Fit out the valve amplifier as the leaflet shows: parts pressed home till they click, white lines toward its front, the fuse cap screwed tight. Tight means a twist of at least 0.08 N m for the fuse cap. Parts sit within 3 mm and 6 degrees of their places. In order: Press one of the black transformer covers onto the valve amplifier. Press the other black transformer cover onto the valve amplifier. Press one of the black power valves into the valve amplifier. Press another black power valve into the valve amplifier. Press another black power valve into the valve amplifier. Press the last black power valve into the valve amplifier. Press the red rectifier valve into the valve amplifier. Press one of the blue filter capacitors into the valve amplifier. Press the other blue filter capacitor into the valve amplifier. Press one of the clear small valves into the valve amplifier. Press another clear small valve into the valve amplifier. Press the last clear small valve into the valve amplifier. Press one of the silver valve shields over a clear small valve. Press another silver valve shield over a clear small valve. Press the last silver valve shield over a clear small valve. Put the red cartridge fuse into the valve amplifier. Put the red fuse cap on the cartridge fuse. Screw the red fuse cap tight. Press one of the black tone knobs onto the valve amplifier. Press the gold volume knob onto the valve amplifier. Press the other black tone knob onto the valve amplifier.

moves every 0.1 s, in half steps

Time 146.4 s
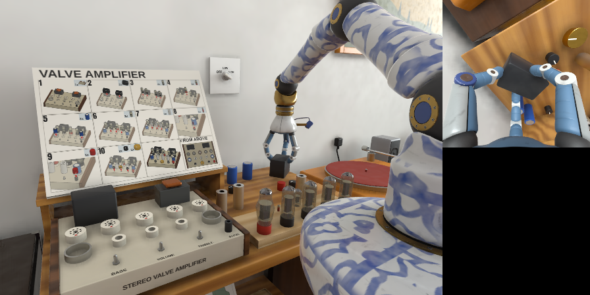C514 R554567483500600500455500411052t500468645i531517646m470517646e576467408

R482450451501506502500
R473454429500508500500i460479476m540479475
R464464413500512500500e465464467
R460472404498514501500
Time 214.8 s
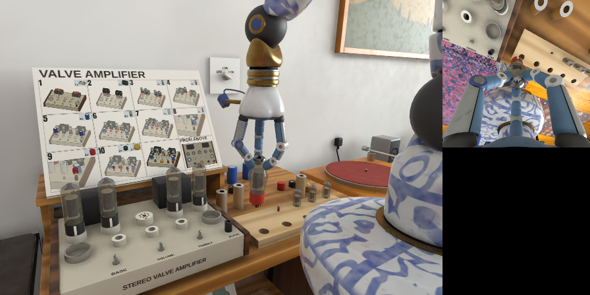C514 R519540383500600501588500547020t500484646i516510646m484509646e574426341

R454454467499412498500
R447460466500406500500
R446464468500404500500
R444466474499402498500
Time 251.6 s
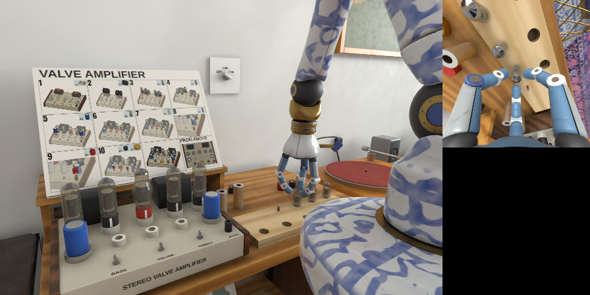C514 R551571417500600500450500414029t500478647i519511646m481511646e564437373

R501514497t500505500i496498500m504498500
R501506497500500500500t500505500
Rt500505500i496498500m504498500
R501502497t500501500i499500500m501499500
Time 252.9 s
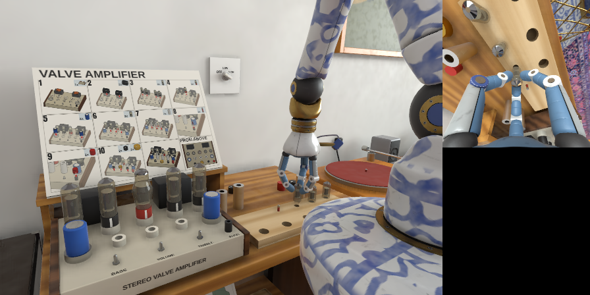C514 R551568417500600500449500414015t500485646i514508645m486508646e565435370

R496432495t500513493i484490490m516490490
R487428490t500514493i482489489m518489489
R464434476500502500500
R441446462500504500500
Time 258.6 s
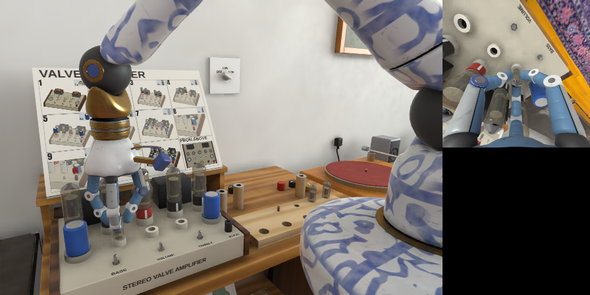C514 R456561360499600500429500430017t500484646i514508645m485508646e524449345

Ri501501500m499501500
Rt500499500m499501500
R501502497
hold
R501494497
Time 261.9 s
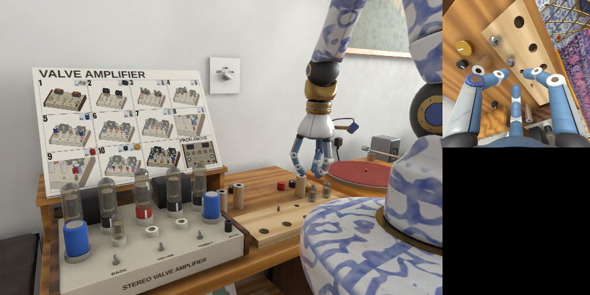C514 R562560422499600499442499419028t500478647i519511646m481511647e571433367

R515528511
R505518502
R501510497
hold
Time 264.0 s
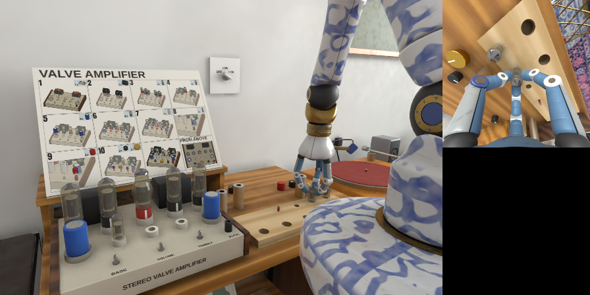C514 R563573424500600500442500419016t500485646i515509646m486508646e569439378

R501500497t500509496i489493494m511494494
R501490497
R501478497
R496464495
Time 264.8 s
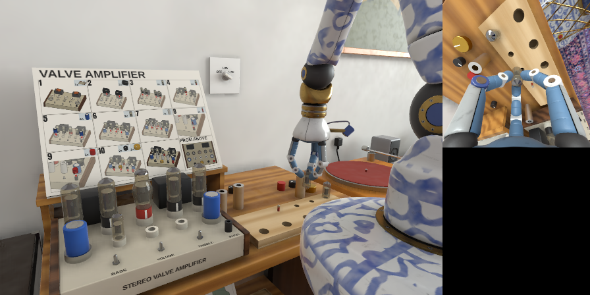C514 R556559420500600501442500419016t500486646i515509646m487508646e569432364

R418466449i486492492m513492493
R414474449498498501500t500510495i487492493m512493493
R413476447499496503500m511494494
R411476446t500509495i488493493
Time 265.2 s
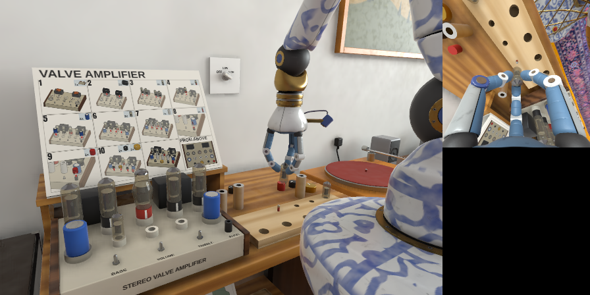C514 R540553410500600500443501418016t500485646i514509646m486508645e567429355

R411476446498498501500
R411478446498496501500
R412480444t500510495i487492492m512493493
R412478444t500512494i485491491m514492492
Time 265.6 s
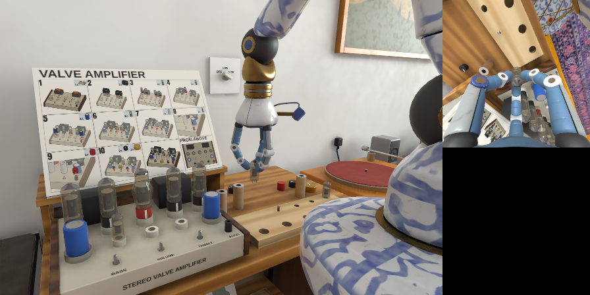C514 R518547397501600500445501416016t500485646i514508646m486508645e564429350

R412478445499498503500t500513494i484490491m515491491
R412478445499496503500
R412478445498496501500
R411478446
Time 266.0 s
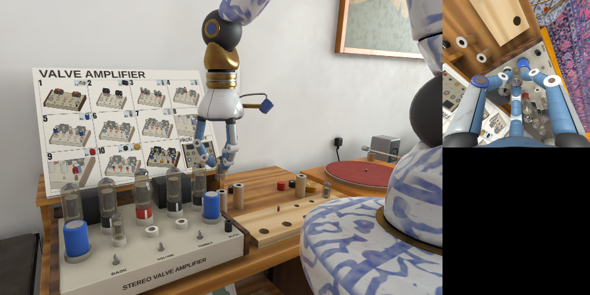C514 R498542385500600500447500415015t500486646i514508646m487508645e558430348

R412480445500498500500
R412482445501496502500t500512494i485491491m514492492
R415488446e428532508
R424504452e425536507
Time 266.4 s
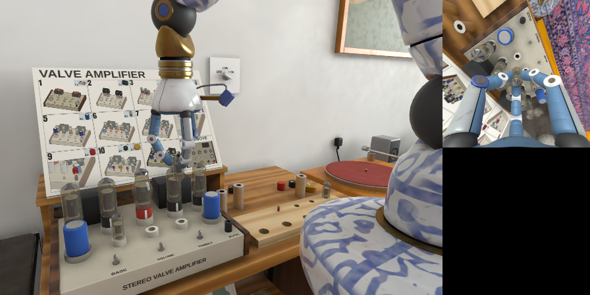C514 R479538374501600500449501414015t500486646i514508646m487508645e548433347

R437520459
R461542473t500511495i485491492m513493493
R479560487
R493564494
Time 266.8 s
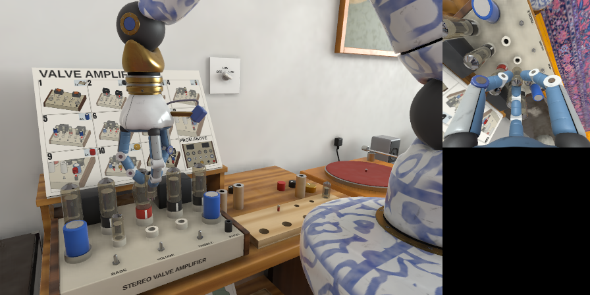C514 R469546368501600500449501414015t500485646i514508646m487508645e538439347

R500558496i486491492
R503542497
R502528499
R502516499
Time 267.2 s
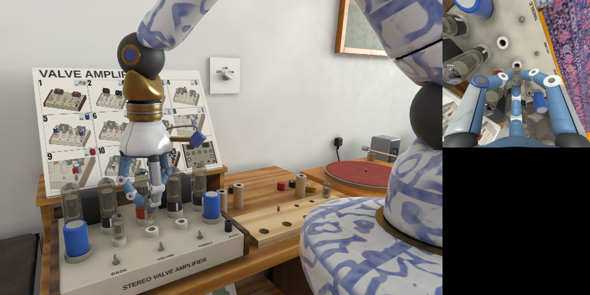C514 R468555368500600500449500414015t500485646i515508646m487508645e533442348

R503510497t500510495i486492493m512493494
R503506497500498500500
R503504497i487492493
hold
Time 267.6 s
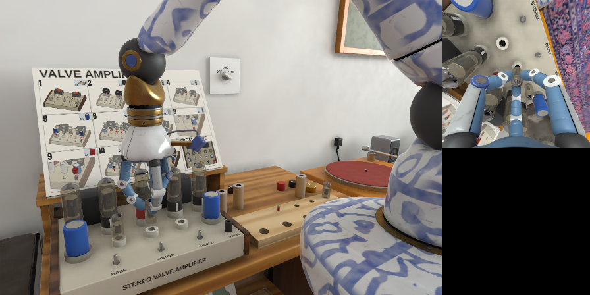C514 R469558368500600500450500414016t500485646i514508646m486508646e533442348

R501502497m511494494
Rt500509495i488493493
hold
hold
Rt500510495i486492492m512493493
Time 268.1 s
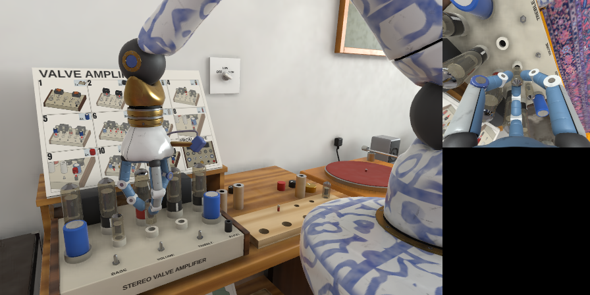C514 R468558368500600500450500414016t500485646i514508646m486508646e533443348

Rt500512494i484491491m514492492
R502504495t500513494m515492491
R502506495499500498500i483490490
R502508495
R503508497t500512494m514492492
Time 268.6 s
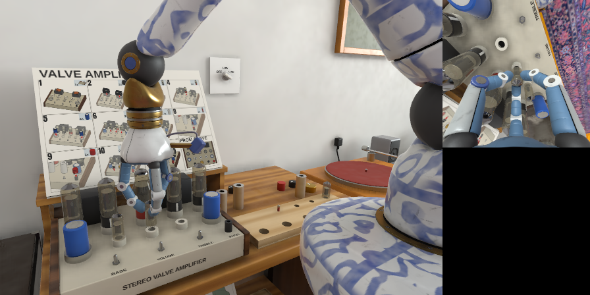C514 R469558368501600500450500414015t500486646i514508646m487508645e532443349

R503510497i484491491
R501512497
R501516497
R503520497t500511495i485491492m513492493
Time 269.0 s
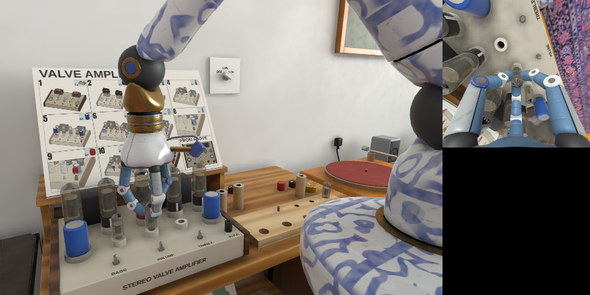C514 R469560368501600500450500414015t500486646i514508645m487508645e531444349

R503522497
R503522497t500512494i484491491m514492492
R501520497
hold
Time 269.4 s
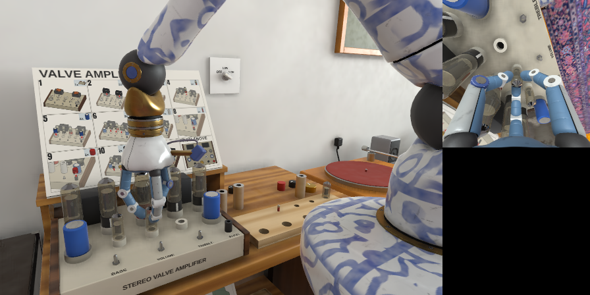C514 R469562368501600500450500414015t500486646i514508645m487508645e530444349

Rt500513494i484490491m516491491
Rt500515492i482489489m518490489
R503514497t500516492i480488489m519489489
R503504497
R502496495i480488488m519489488
R502496495
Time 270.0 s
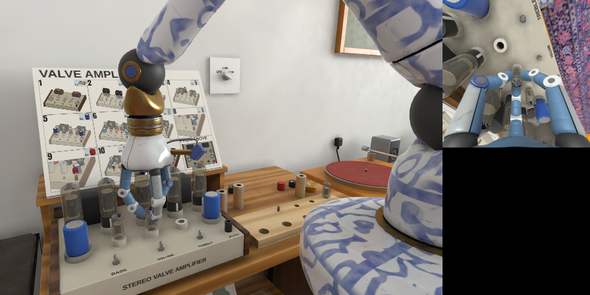C514 R469561368501600500450500414015t500486646i514508646m487507645e531444349

Rt500515492i481489488m518490489
Rt500514493i483490490m517491490
hold
Rt500510495i488493493m512493493
R501502497t500503498i496497498m504498498
R501506497t500499500i501500500m499500500
Rt500499500i501501500m499501500
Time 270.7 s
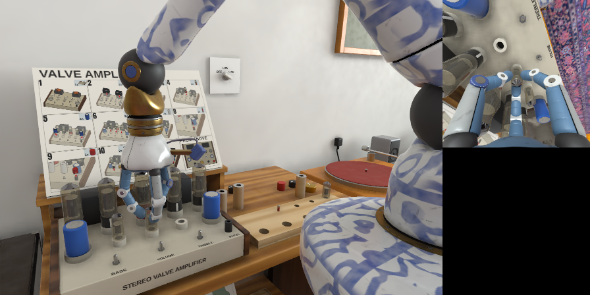C514 R469562368501600500450500414017t500484646i515509646m486508645e531444349

Rt500499500i501501500m498501500
Rt500498500i501501500m498501500
Rt500498500i502501500m498501500
Rt500498500m499501500
Rt500498500i501500500
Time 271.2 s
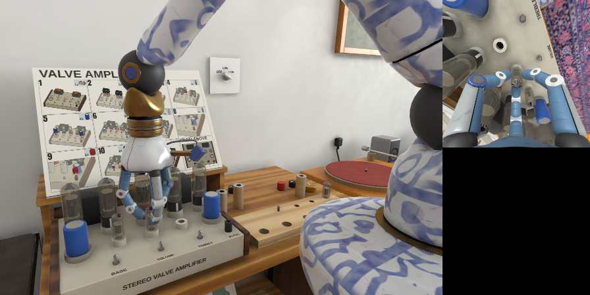C514 R469562368501600500450500414023t500482646i517510646m483509645e530444349

R503494497t500498500m499501500
R503480497t500498500m499501501
R503462497t500497500i501501500m498502501
R502448499
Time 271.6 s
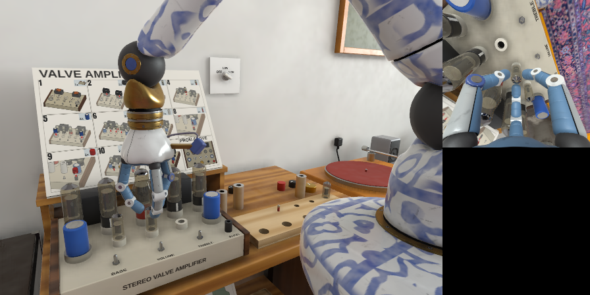C514 R469559367501600500450500414025t500479646i518510646m482510646e533442349

R512446502
R528458506
R551478513500502500500m499500500
R575496523500504500500
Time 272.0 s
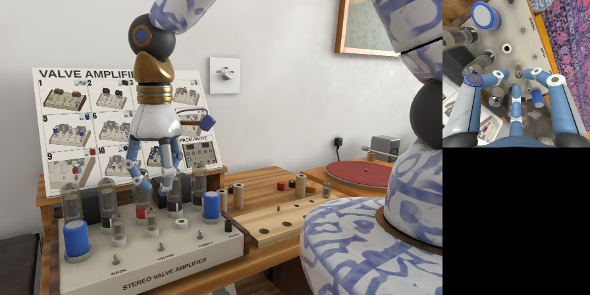C514 R475548370500600500449500414028t500477646i519511646m481511646e541437348

R592504529500506500500e530488514
R601508530501506497500
R601510530501508497500
R602510531499508498500
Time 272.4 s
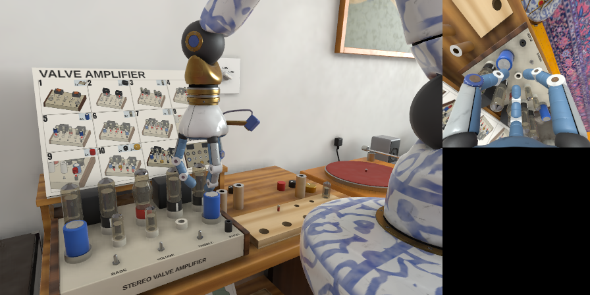C514 R493549376500600500446500416029t500477646i519511646m481511646e554432347

R601510534499508498500
R600510537502508499500
R597510540502510499500
R596510545501510497500
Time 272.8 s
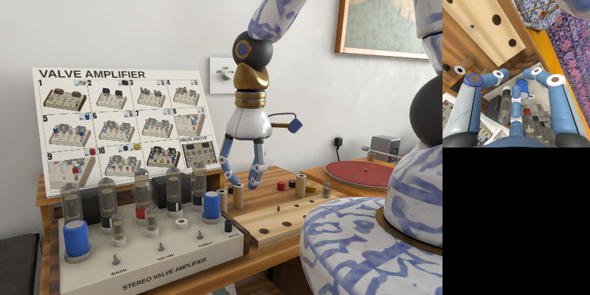C514 R517552386499600499439499421029t500477646i519511646m481511646e565428347

R596510549501508497500
R593510552501508497500
R590510556501510497500
R589510558502510499500
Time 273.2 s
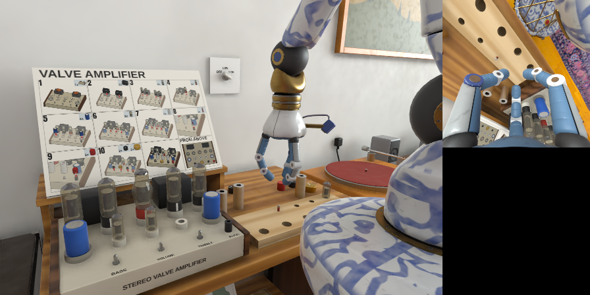C514 R537554398500600499434499425029t500477646i519511646m481511646e570428350

R587510564502508499500
R586510566501508497500
R582510568501510497500
R583510570502510499500
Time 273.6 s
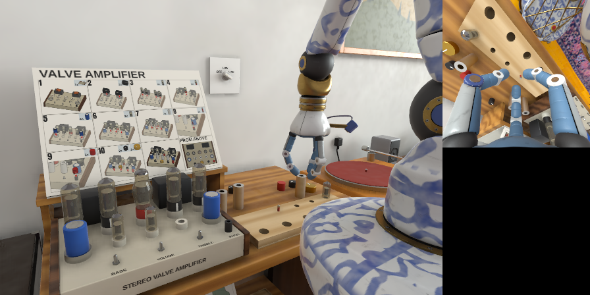C514 R555556412499600499429499430029t500477646i519511646m481511646e571429357

R582510568504508498500e483530579
R577512566
R566516555501504497500
R553526543
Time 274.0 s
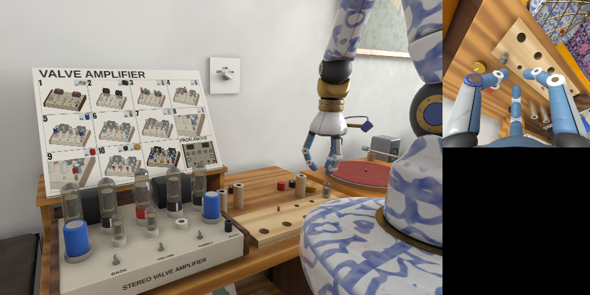C514 R571558426499600499426499433029t500477646i519511646m481511646e572433368

R533530527
R515526511
R504518500
R501510497
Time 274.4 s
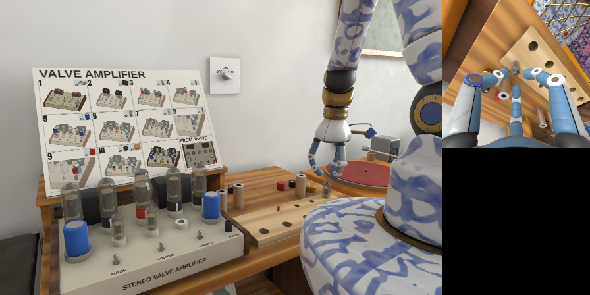C514 R575564430500600500426500433029t500477646i519511646m481511646e572436375

hold
hold
R504502498
hold
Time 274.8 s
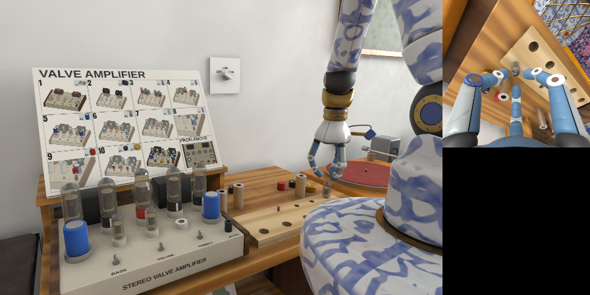C514 R576564430500600500426500433029t500477646i519511646m481511646e572436375

hold
R501500497
hold
R501506497
R502514499
R501522502
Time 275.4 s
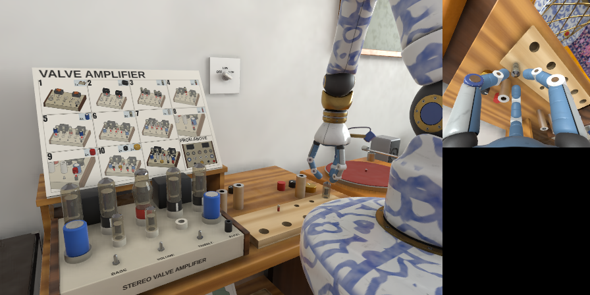C514 R575566431500600500426500433029t500477646i519511646m481511646e572437377

R500528500
R501530497
R503526497
R503520497t500504500i497498500m504498500
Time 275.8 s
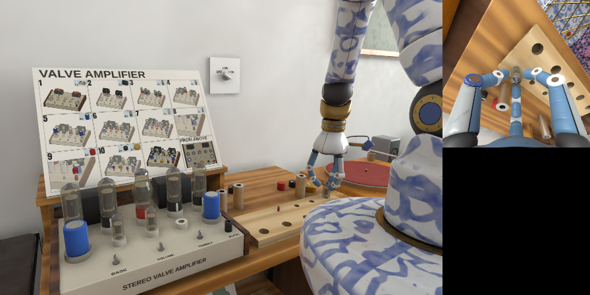C514 R575572431500600500426500433029t500477646i519511646m481511646e572440381

R501510497
R501504497t500504500m504498500
Rt500504500i497498500m504498500
Rt500503499i496498498m505497498
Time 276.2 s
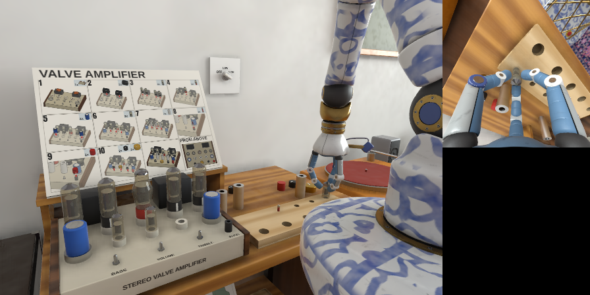C514 R575573431500600500426500433019t500482646i516509646m485509647e572440382

R501502497t500512494i484491491m516491491
Rt500520489i475485483m525485482
Rt500521488i474485482m526485481
Ri475486483
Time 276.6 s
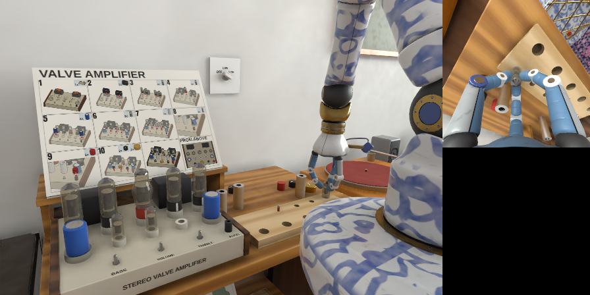C514 R575573431500600500426500433015t500484645i513508645m487507645e572440382

R504496498t500520489m524486483
R503484497t500519489i476486484
R498470494
R490456491
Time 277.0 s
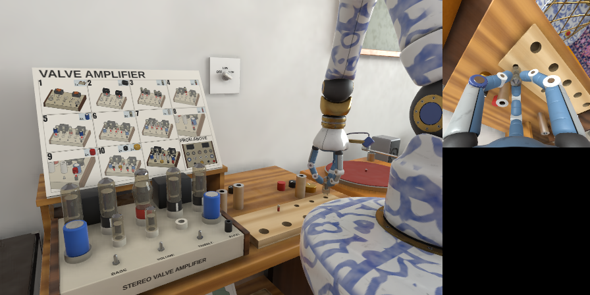C514 R574568430500600500426500433015t500484645i513508645m487507645e572439379

R475448482500496500500
R453446470500494500500
R433452458500490500500
R421464450500486500500i477486484
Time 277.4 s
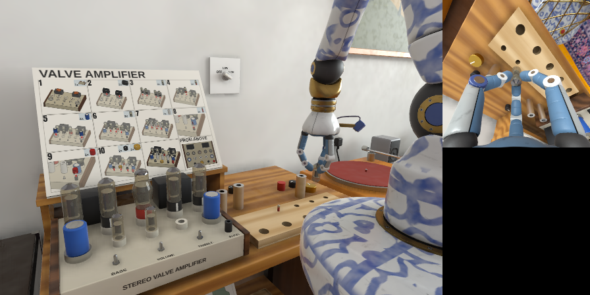C514 R565558425500600501429501430015t500484645i513508645m487507645e571432366

R413474447498484501500
R408478445498484501500e466502486
R409478442498482501500e465502489
R409478442498482501500
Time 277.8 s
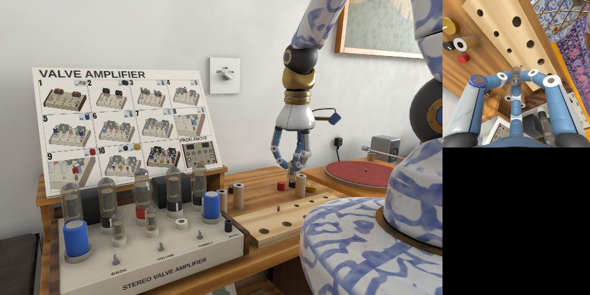C514 R543552411501600500440501420015t500484645i513508645m487507645e569429356

R408480445499482503500
R408480445499482503500
R407480443498482501500
R407480443500482500500
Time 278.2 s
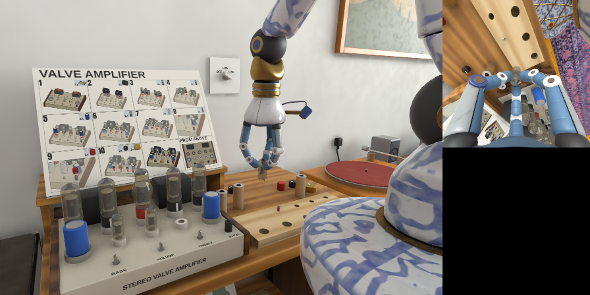C514 R522547399501600500451501413015t500484645i513508645m487507645e566429350

R408480445501482502500
R409480442499482503500
R409480442498482501500
R409482442498482501500
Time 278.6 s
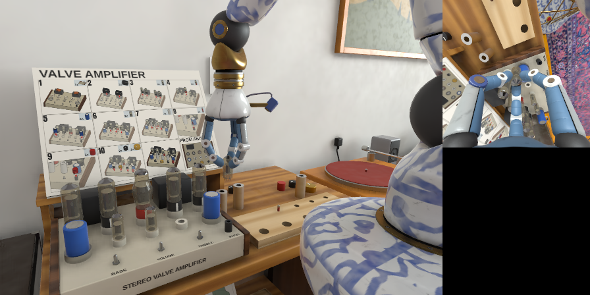C514 R502542387501600501464501407015t500484645i513508645m487507645e561429348

R410488444499484503500
R412496445499486503500
R424514453498490501500
R445534467e426534520
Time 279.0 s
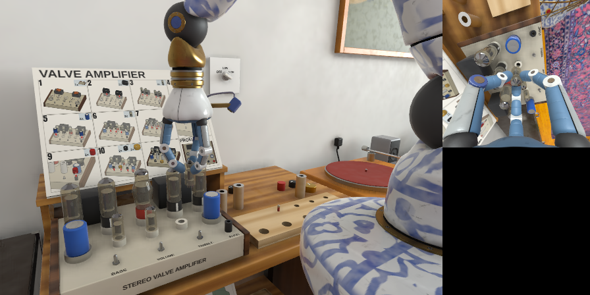C514 R486542377501600500472500404015t500484645i513508645m487507645e551433349

R469548478499498503500
R489558489
R498554496m523485484
R501538497
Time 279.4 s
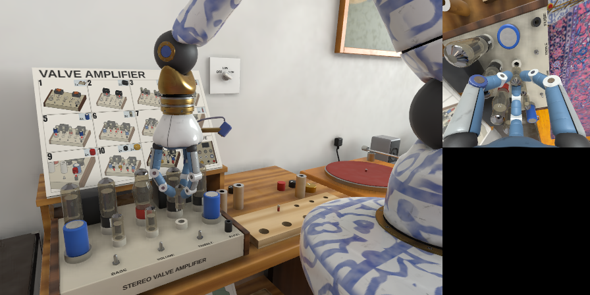C514 R481554375501600499473500404015t500484645i513508645m487507645e543437350

R503522497
R504512498
R504508498
R501504497
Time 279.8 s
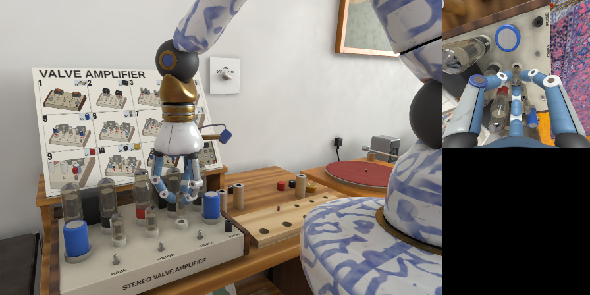C514 R482557375500600500473500404015t500484645i513508645m487507645e541438351

R501502497
R501502497
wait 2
R502504495502500499500
R502506495504500500500
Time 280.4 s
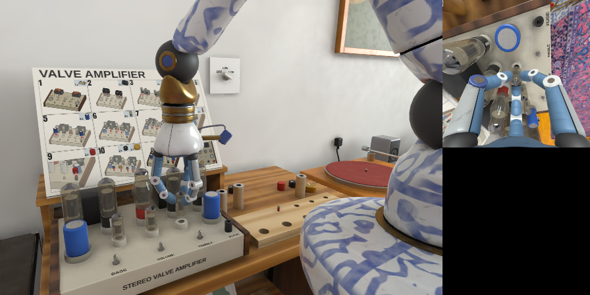C514 R481557375500600500473500404015t500484645i513508645m487507645e541438351

R502510495
R502512495502500499500
R501512497
R501512497
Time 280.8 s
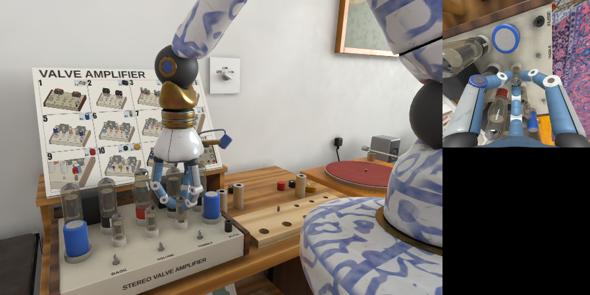C514 R482559375500600502473502404015t500484645i513508645m487507645e539439350

R503516497
R501520497
R501524497
R503524497t500520489i476485483m524485482
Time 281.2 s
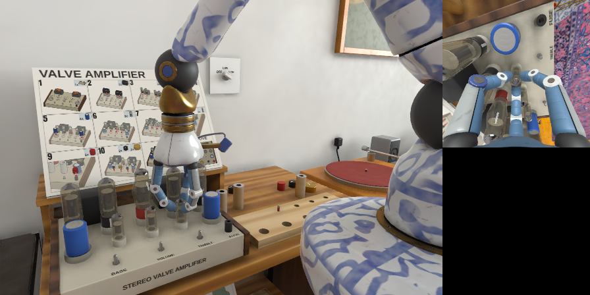C514 R481562375500600502473502404014t500484645i513507644m487507645e538440351

R503518497i474485482m526485481
Rt500522487i473485480m527485479
Ri473484480m528484479
hold
R503516497t500523487i472484479m528484478
R503506497
R503496497
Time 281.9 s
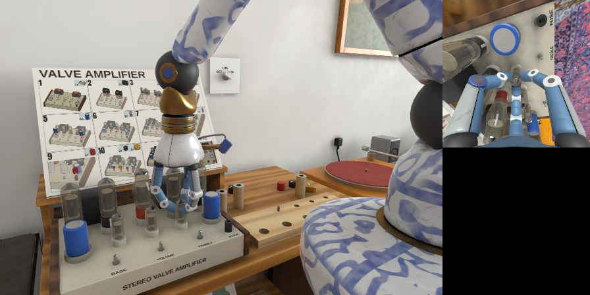C514 R482561375500600502473502404014t500484645i513508644m488507645e538439351

R503496497
hold
hold
R501502497t500512494i485491491m515491491
